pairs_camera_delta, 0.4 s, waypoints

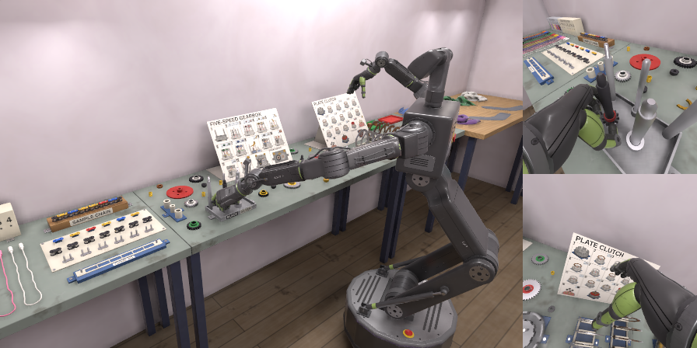R 514 -435 1998, -15 93 34, -47 -37 80, 96, tips 15 -12 123, 21 106 124, 4 106 125, -13 107 122, -28 104 102. L -144 126 1487, -9 59 81, 99 -5 15, 20, tips 17 -22 107, 17 -72 108, 6 -43 72, -10 -41 61, -21 -39 57. Base. Camera 769, -1 -91 -42

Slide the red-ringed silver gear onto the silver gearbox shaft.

R: position x=-1 y=+0 z=+0 | L: position x=+0 y=-2 z=-1 rotation rx=-0.5 ry=-0.2 rz=-0.3 grip=-1 thumb thumb_x=+0 thumb_y=+0 thumb_z=+0 index index_x=+0 index_y=+0 index_z=+0 middle middle_x=+0 middle_y=-1 middle_z=+2 ring ring_x=-1 ring_y=-1 ring_z=+4 little little_x=+0 little_y=+0 little_z=+1 | base forward=+0 left=+0 turn_left=+0.0
